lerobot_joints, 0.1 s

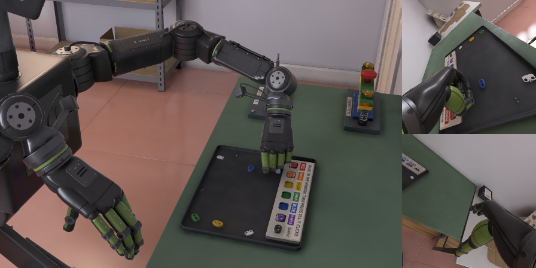R joints 114 72 -74 127 -92 95 -125, 384 -273 211, 0 0 -100, 100 0 0, 96, tips 15 -12 123, 21 106 124, 4 106 125, -13 107 122, -28 104 102. L joints 95 53 -104 74 134 -65 -73, 531 270 6, 1 -4 -100, -16 99 -4, 0, tips 18 -40 106, 19 -53 108, 6 -44 69, -10 -41 61, -21 -40 55. Torso joints 246. Base. Camera 745 -843 789, -28 81 -52, 94 33 0
{"right_j1.pos": 113.6, "right_j2.pos": 72.0, "right_j3.pos": -74.2, "right_j4.pos": 127.4, "right_j5.pos": -91.8, "right_j6.pos": 94.8, "right_j7.pos": -125.4, "right_grip.pos": 100, "right_thumb_x.pos": 14.9, "right_thumb_y.pos": -12.0, "right_thumb_z.pos": 123.1, "right_index_x.pos": 21.1, "right_index_y.pos": 105.6, "right_index_z.pos": 124.2, "right_middle_x.pos": 4.0, "right_middle_y.pos": 106.3, "right_middle_z.pos": 125.3, "right_ring_x.pos": -12.5, "right_ring_y.pos": 106.7, "right_ring_z.pos": 121.6, "right_little_x.pos": -28.1, "right_little_y.pos": 104.4, "right_little_z.pos": 102.2, "left_j1.pos": 95.5, "left_j2.pos": 53.2, "left_j3.pos": -104.4, "left_j4.pos": 73.6, "left_j5.pos": 133.7, "left_j6.pos": -64.8, "left_j7.pos": -72.8, "left_grip.pos": 0, "left_thumb_x.pos": 17.7, "left_thumb_y.pos": -40.5, "left_thumb_z.pos": 106.0, "left_index_x.pos": 19.4, "left_index_y.pos": -53.0, "left_index_z.pos": 107.8, "left_middle_x.pos": 6.0, "left_middle_y.pos": -43.6, "left_middle_z.pos": 68.6, "left_ring_x.pos": -10.0, "left_ring_y.pos": -41.1, "left_ring_z.pos": 60.7, "left_little_x.pos": -21.4, "left_little_y.pos": -40.1, "left_little_z.pos": 55.1, "t1.pos": 246.4, "forward.pos": 0.0, "left.pos": 0.0, "turn_left.pos": 0.0}

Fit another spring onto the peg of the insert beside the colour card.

{"right_j1.pos": 113.6, "right_j2.pos": 72.0, "right_j3.pos": -74.2, "right_j4.pos": 127.4, "right_j5.pos": -91.8, "right_j6.pos": 94.8, "right_j7.pos": -125.4, "right_grip.pos": 100, "right_thumb_x.pos": 14.9, "right_thumb_y.pos": -12.0, "right_thumb_z.pos": 123.1, "right_index_x.pos": 21.1, "right_index_y.pos": 105.6, "right_index_z.pos": 124.3, "right_middle_x.pos": 3.9, "right_middle_y.pos": 106.3, "right_middle_z.pos": 125.3, "right_ring_x.pos": -12.6, "right_ring_y.pos": 106.7, "right_ring_z.pos": 121.6, "right_little_x.pos": -28.2, "right_little_y.pos": 104.3, "right_little_z.pos": 102.2, "left_j1.pos": 95.1, "left_j2.pos": 53.1, "left_j3.pos": -104.4, "left_j4.pos": 73.5, "left_j5.pos": 133.5, "left_j6.pos": -64.5, "left_j7.pos": -72.8, "left_grip.pos": 1, "left_thumb_x.pos": 18.2, "left_thumb_y.pos": -42.2, "left_thumb_z.pos": 105.0, "left_index_x.pos": 19.7, "left_index_y.pos": -50.9, "left_index_z.pos": 106.6, "left_middle_x.pos": 5.9, "left_middle_y.pos": -43.6, "left_middle_z.pos": 69.2, "left_ring_x.pos": -10.0, "left_ring_y.pos": -41.2, "left_ring_z.pos": 60.4, "left_little_x.pos": -21.0, "left_little_y.pos": -40.1, "left_little_z.pos": 55.1, "t1.pos": 246.4, "forward.pos": -0.1, "left.pos": -0.1, "turn_left.pos": 0.0}
